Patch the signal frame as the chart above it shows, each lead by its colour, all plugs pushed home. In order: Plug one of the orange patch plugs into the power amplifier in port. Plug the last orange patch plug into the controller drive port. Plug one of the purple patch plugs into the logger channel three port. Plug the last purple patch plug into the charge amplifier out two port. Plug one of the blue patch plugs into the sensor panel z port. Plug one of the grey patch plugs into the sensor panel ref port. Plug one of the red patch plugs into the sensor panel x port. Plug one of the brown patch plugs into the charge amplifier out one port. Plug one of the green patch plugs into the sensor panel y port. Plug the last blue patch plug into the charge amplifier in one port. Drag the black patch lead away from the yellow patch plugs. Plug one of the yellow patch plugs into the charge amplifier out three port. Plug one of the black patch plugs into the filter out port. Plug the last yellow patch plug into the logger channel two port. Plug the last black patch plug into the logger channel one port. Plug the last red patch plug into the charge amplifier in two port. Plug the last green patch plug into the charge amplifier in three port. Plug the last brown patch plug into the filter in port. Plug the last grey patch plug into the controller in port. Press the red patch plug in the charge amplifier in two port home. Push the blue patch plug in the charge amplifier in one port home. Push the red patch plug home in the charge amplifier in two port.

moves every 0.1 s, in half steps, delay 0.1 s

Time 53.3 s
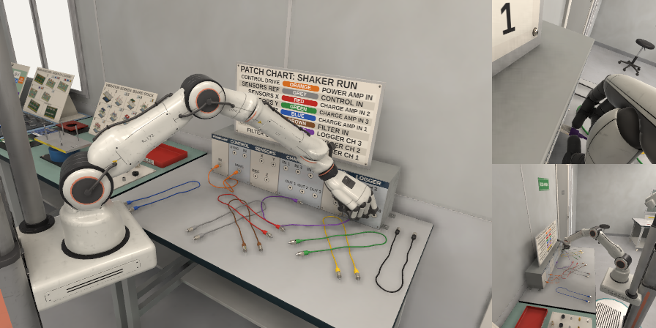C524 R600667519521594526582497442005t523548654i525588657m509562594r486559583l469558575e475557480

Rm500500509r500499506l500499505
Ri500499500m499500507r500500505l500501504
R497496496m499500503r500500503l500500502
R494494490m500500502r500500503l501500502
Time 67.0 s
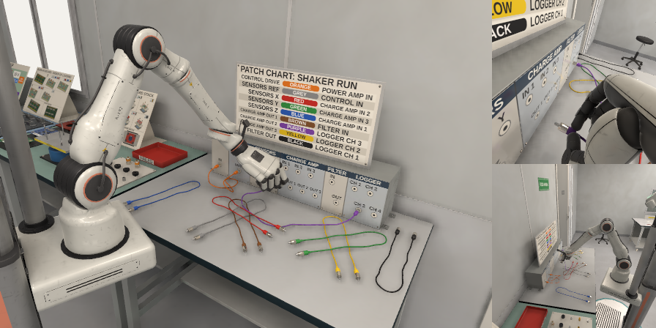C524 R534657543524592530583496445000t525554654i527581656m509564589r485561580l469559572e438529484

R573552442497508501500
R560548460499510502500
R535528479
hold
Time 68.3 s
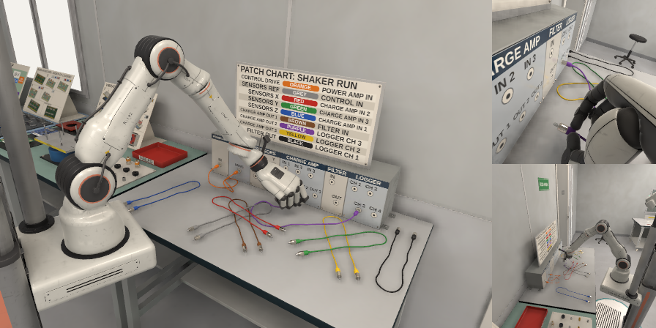C524 R546667534524593528580497441000t525554654i527581656m509564589r485561580l469559572e448535486

R510496516494500504500
R518496536488498510500
R523498545488498512500
R523498543491498509500
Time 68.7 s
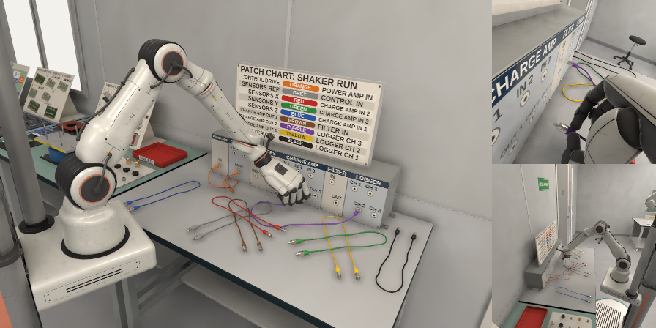C524 R550667540519596522581497441000t525554654i527581656m509564589r485561580l469559572e451539490

R519496534
R512496521
R507496512
R507498508
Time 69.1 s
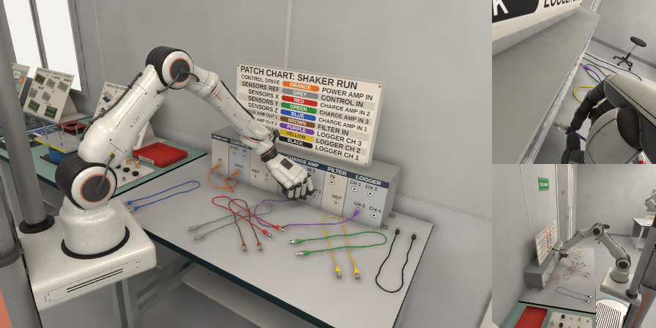C524 R553667546517596520581498442000t525554654i527581656m509564589r485561580l469559572e453543493

R504496504
R502496505t504516491
hold
hold
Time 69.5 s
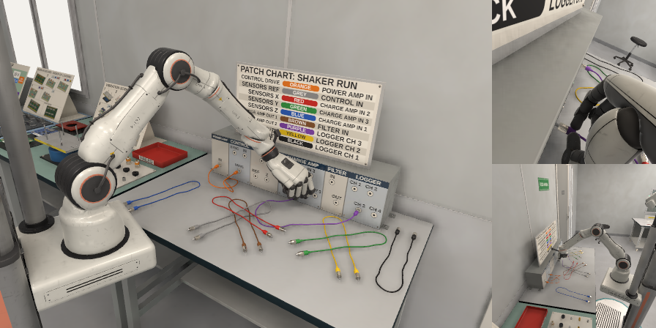C524 R553667547517596520581498442000t524554654i527581656m509564589r485561580l469559572e453543493

hold
R503496504t505520489i502482490
R505494507i502481489
R507494508i503481489
R507494512t505520488
R505492516i500480487
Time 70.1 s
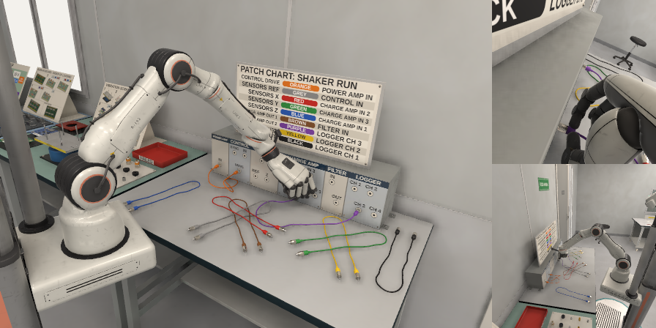C524 R554667547517596520581498442000t523554654i527581657m509564589r485561580l469559572e454544494

R505494512i504481489
R507494512
R507496512
R507494512
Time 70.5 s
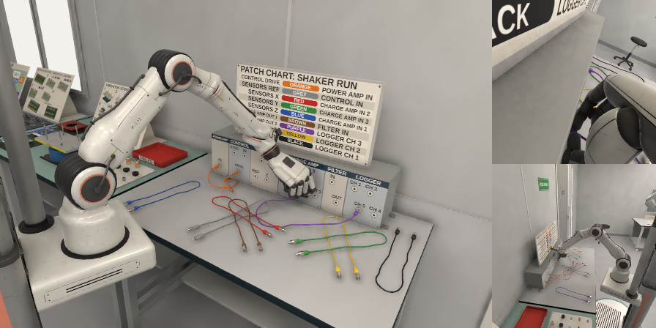C524 R555667549517596520581498442000t524554654i527581656m509564589r485561580l469559572e454545494

R507494512t504520489i503480488
hold
hold
R505496512
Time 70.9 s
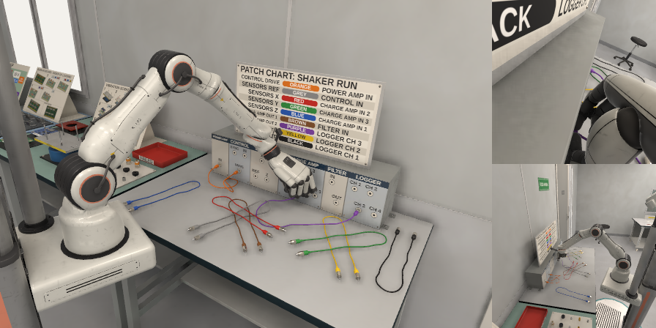C524 R555667549517596520581498442000t522555654i526581656m509564589r485561580l469559572e454545494

hold
R504496511t504515492i503485491
R501498503t502505498i501494498
R497500496t500499500i500501500
R496500494t500498500
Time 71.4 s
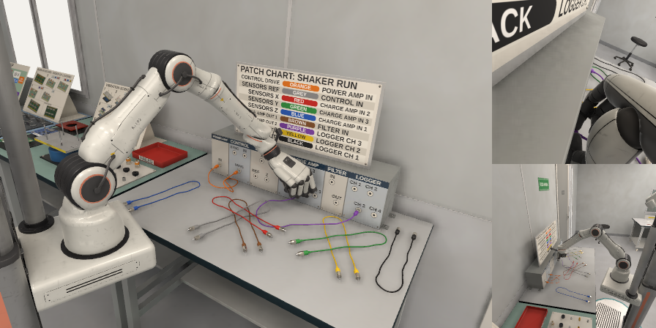C524 R555667549518596521581498442000t522554654i526581657m509564589r485561580l469559572e454544494

Rt500498500i500502500
Rt500497500i500502500
Rt500494500i499505500m500499503r500499502l500499502
Rt502494500i499505500m500499508r500500505
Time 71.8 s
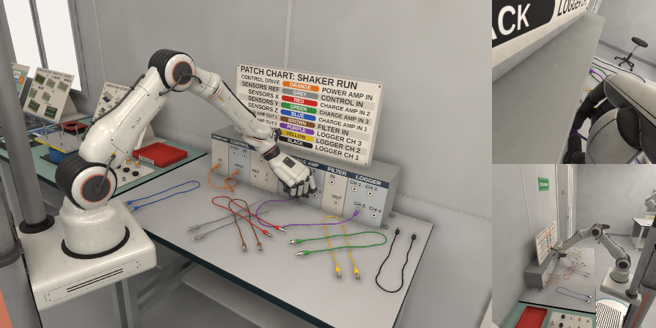C524 R555667549517596520581497442001t522552654i526584657m509564589r485561580l469559572e454544494

Ri499503500m500497511r500497508l501497507
Ri499500500m500498510r500499505l501499504
Rt501500501i500499500m500500508r501496506l502497505
Rm500500503r500498505l501498504
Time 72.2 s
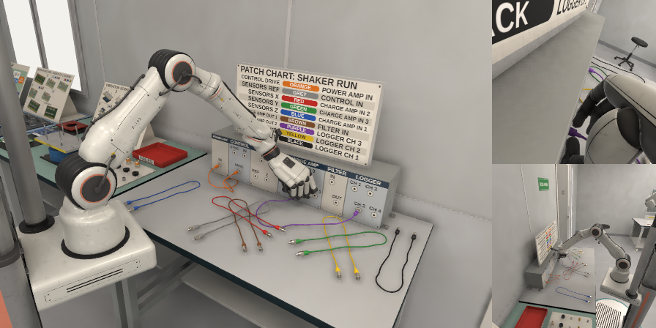C524 R555667548517596520581497442007t524546654i525588657m509561601r486559587l469557578e454544494

R497496496m500501503r500498505l501498504
R494494490
R490488484m500501502r500501502l500501502
R486474478
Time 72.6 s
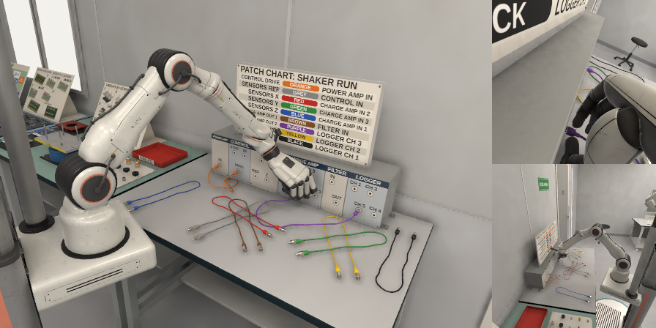C524 R554666547517596520581497442007t524547655i525588657m509562604r486556592l470554583e453542493

R480460477
R463456489506490501500l501501501
R447460503512476504500
R428472509512460504500
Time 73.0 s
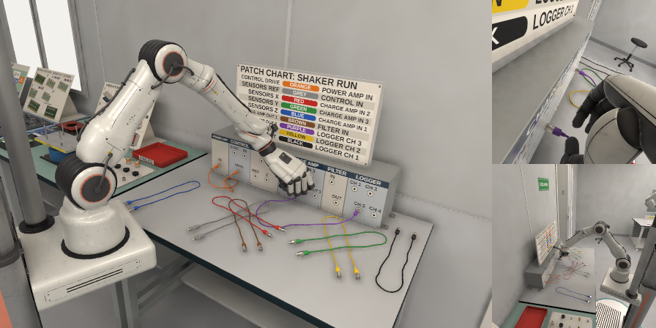C524 R548658545516596524585499447007t524547655i525588657m509562605r486558594l470555584e445533485

R411484512509446504500
R403494512504438504500
R402498509501434503500
R403500510500434504500
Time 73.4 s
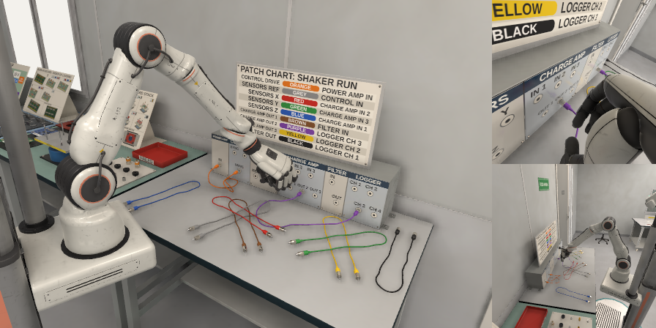C524 R531655548505595532598503478007t524547655i525587657m509562605r486558594l470556584e437526477

R403502512500434504500
R400502513500434500500
R398504512500434500500
R397504514502434501500
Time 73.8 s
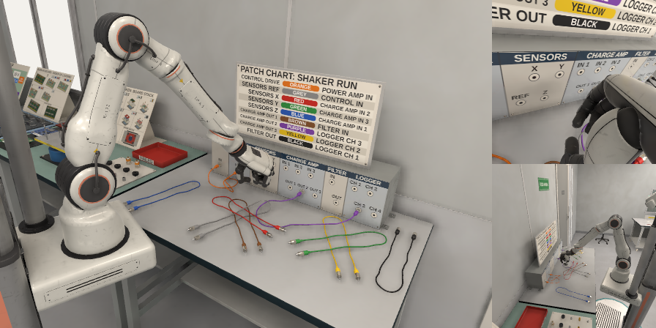C524 R506655551488595528595502532007t524547655i525587657m509562605r486558594l470556584e428521469

R392506511502432501500
R391504508502434501500
R389504503502434501500
R389506499502434501500
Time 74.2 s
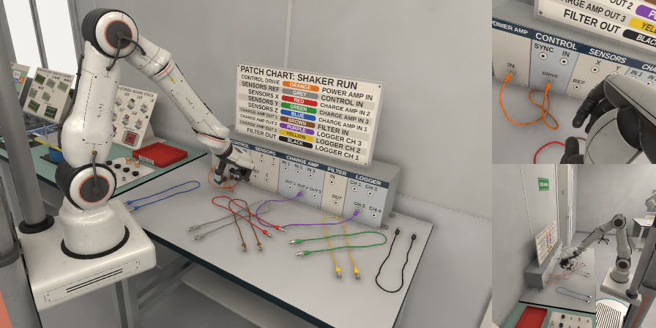C524 R482655553478595520568501573007t524547655i525587657m509562605r486558594l470556584e424519466

R386508495501434503500
R385508488501434503500
R388506483501434503500
R388508478503434504500
